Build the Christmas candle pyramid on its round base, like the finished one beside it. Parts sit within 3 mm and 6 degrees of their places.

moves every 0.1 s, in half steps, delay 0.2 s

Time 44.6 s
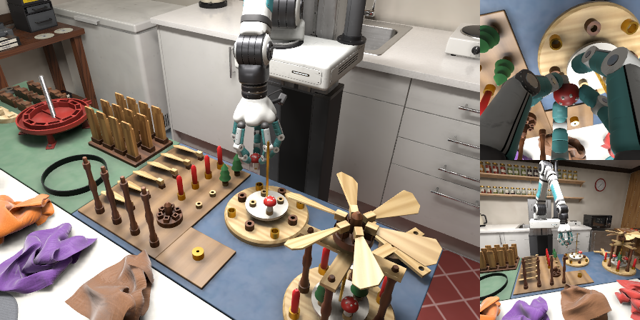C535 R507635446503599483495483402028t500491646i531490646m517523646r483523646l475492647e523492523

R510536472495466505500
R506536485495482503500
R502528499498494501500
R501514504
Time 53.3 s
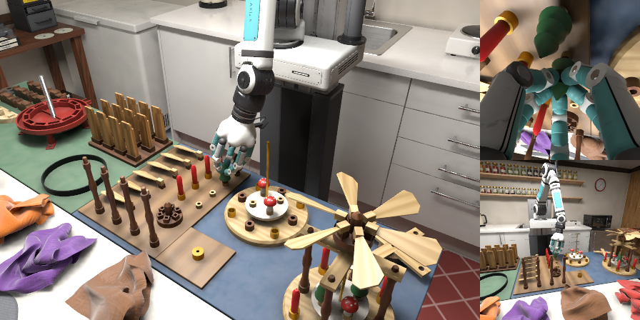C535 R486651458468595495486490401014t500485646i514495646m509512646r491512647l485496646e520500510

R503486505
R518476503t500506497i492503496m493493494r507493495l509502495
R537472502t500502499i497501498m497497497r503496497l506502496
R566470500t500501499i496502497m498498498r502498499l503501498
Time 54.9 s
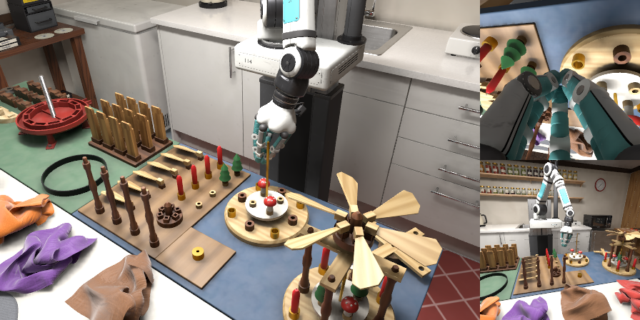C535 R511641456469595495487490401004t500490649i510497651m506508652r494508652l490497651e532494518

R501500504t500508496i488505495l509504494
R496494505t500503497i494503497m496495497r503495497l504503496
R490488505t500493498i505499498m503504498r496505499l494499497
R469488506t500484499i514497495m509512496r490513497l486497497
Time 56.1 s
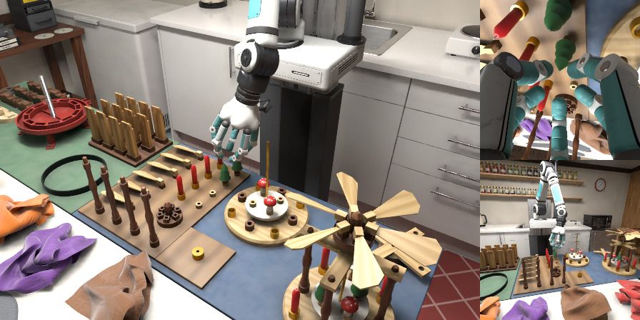C535 R488639458468595495486490401034t500475647i524493646m515520647r485520647l476493646e524493520

R501504504
hold
hold
R501516502
R503532503
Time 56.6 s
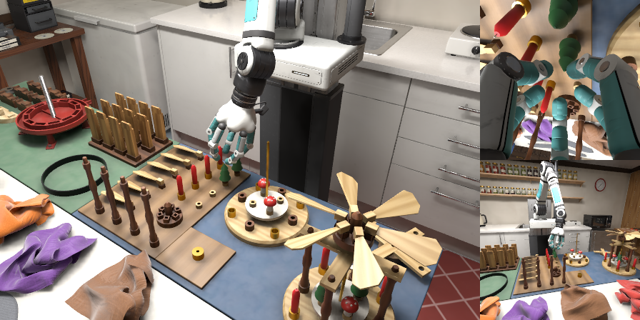C535 R486641458468594495486490401034t500475647i524493646m514520647r485520647l476492646e522494519

R503540505
R501542504
R501532504
R501520504
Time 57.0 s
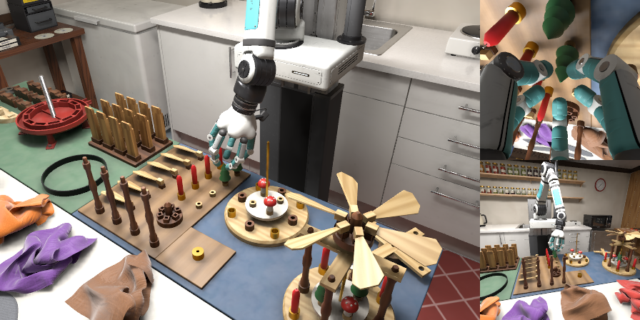C535 R487647458468594495486490401034t500475647i523493646m514520647r485520647l476492646e521498512

R501510504498500499500
hold
hold
Rt500502500i499500500m499499500r502499500l501500500
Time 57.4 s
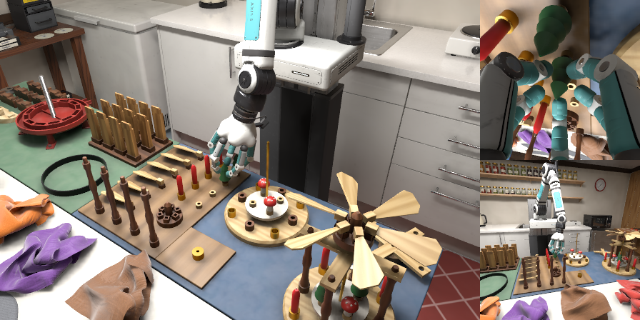C535 R487651458468595495486490401034t500475647i523493646m514520647r485520647l476492646e520500510

Rt500505500i496501500m497496500r503496500l504501500
Rt500505500i496501500r503496500
Rt500505500i496501500m497496500r503495500l504502500
Rt500505500i495501500m497496500r503495500l504502500
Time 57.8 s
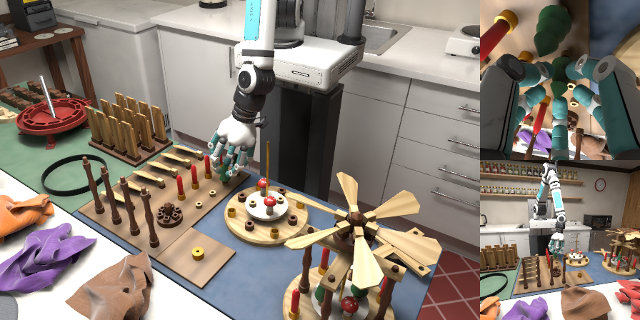C535 R486651458468595495486490401027t500479647i521493647m512517647r487518647l478493646e520500510

Rt500505500i495502500m497496500r503495500l504502500
Rt500505500i495502500m497496500r504495500l504501500
Ri495502500m497495500r503497499l504501500
Rt500500499i495502500m500499499r501499499l504501500
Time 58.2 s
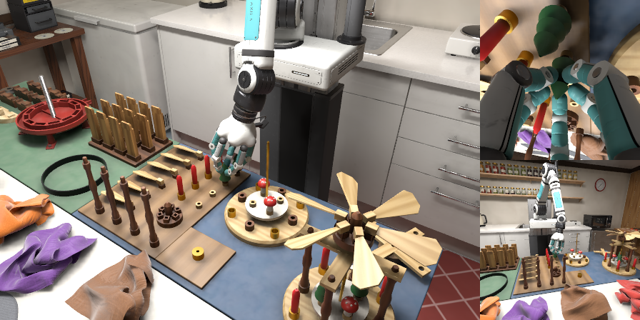C535 R486651458468595495486490401017t500483647i516495647m510514647r490513647l482494646e520499510

Ri499500500l505502500
Rt500506498i496501497m496495497r505494497l503501498
Rt500509496i491503494m493491495r508490494l508502495
Ri490503494m492491495
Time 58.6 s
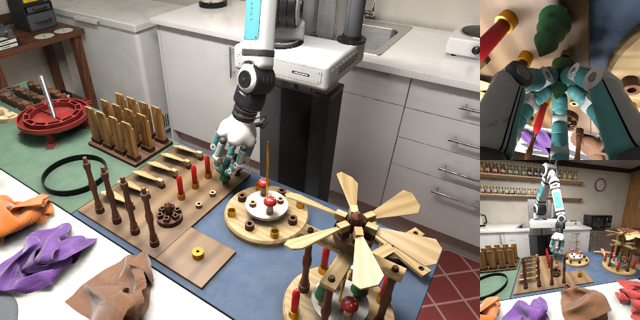C535 R487651458468595495486490401016t500484647i514495647m510513647r490513648l485495647e520499510

Rr507490494l508502495
hold
Ri491503495
hold
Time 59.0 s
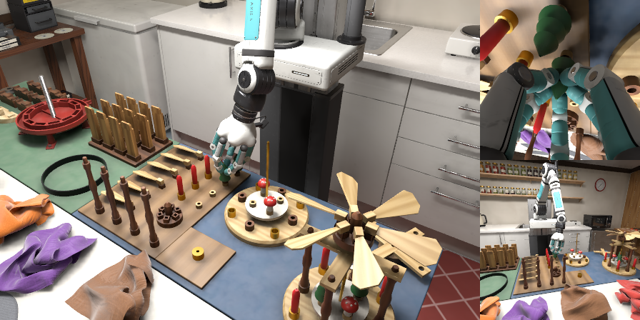C535 R487651458468595495486490401014t500485647i513496646m509512647r491512648l485495646e520499510

R501500504t500508496m493491494r508490493l509503495
R501494504i490503494
R503484505t500509496
R517474505i490504494m492490494
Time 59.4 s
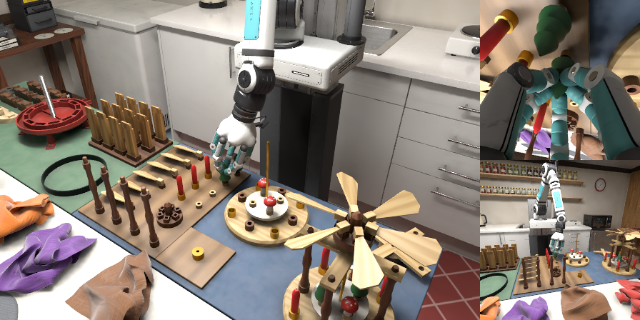C535 R487650458468595495486490401014t500485647i513496646m509512647r491512647l485495646e520499511

R537468502r509489493
R567470498l510503494
R592478497i489504494m492490493
R605482497500502500500t500510495
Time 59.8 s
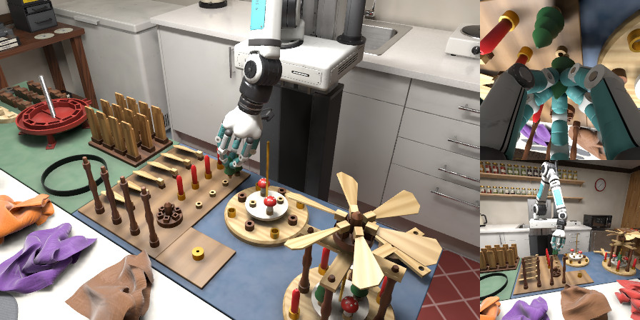C535 R492644457468595494486489402014t500485647i513496646m509512647r491512647l485495646e523496515

R605482490i488504493m491489492r510488491l511504494
R595482473
R582482453
R567480432
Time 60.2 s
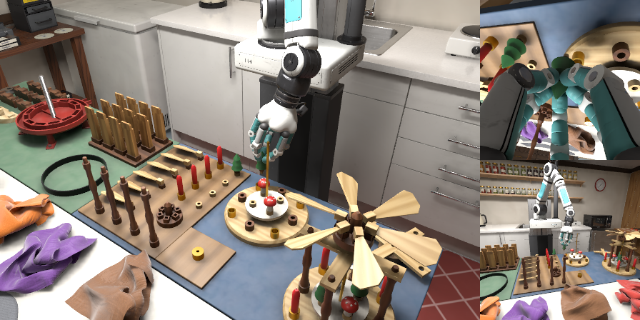C535 R514640455467594494485489402014t500485647i513496646m509512647r491512647l485495646e533494518

R555480416500502500500
R532482418
R508486429
R478498454
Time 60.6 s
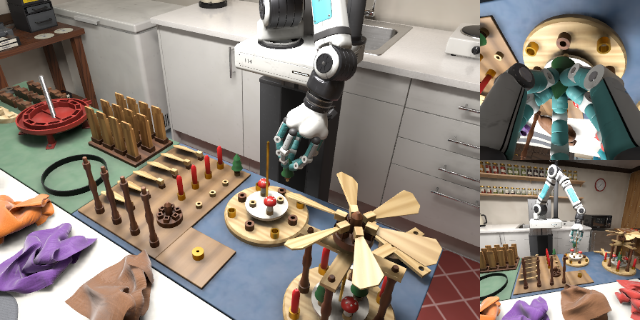C535 R528635436467594495485490402014t500485647i513496646m509512647r491512647l485495646e540499511

R459512476498502499500
R465520492
R482520499498500499500
hold
